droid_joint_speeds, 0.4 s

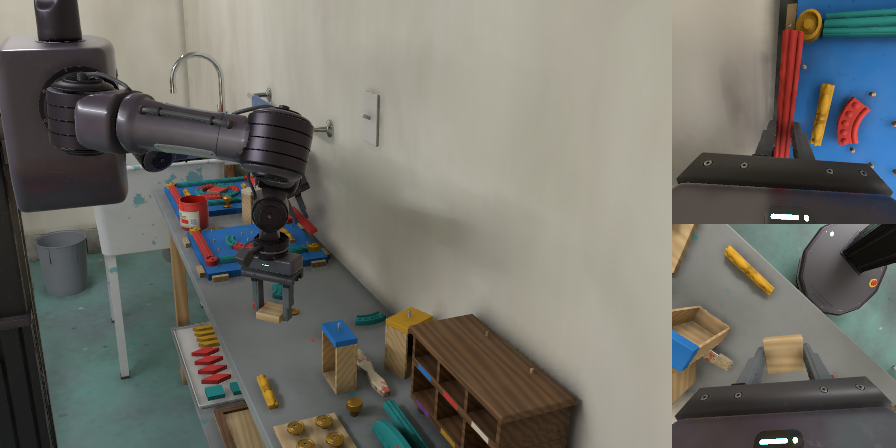R joints 86 38 -113 113 -68 -13 -62, 379 -139 103, 0 0 -100, -70 71 0, 51. L joints 34 32 1 50 -55 -51 -51, 630 454 71, 36 -1 -93, -93 0 -36, 21. Torso joints 801. Base. Camera 58 -1298 719, 34 88 -34, 93 -36 0

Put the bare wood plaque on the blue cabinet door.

[0.00, 0.00, 0.00, 0.00, 0.00, 0.00, 0.00, 0.62, 0.73, -0.16, -0.18, -1.09, 0.20, -0.44, -0.41, 1.00, 0.001, 0.000, 0.000, 0.000]
